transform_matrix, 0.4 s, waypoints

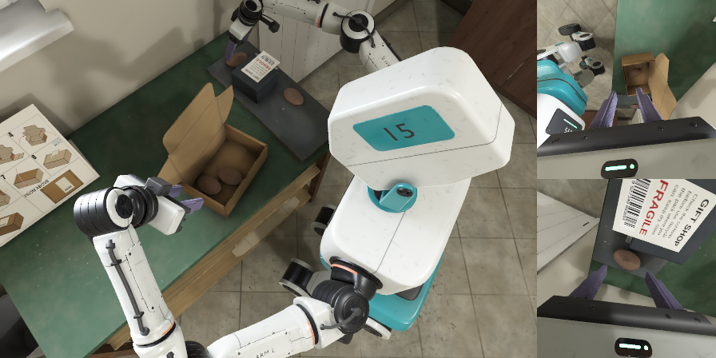R 709 -369 82, 35 0 -94, 2 100 0, 90. L 429 219 334, 0 -47 -88, 100 0 0, 45. Base. Camera 150 358 1052, 20 -34 -92, -86 -51 1
right matrix: -0.938 0.021 0.345 0.709 0.020 1.000 -0.004 -0.369 -0.345 0.003 -0.939 0.082; gripper: 0.090
left matrix: 0.003 1.000 0.003 0.429 0.881 -0.001 -0.472 0.219 -0.472 0.004 -0.881 0.334; gripper: 0.045
base: 0.000 0.000 0.000

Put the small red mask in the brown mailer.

right matrix: -0.926 0.124 0.356 0.715 0.116 0.992 -0.045 -0.370 -0.359 -0.001 -0.933 0.027; gripper: 0.089
left matrix: 0.003 1.000 0.003 0.430 0.881 -0.001 -0.472 0.219 -0.472 0.004 -0.881 0.334
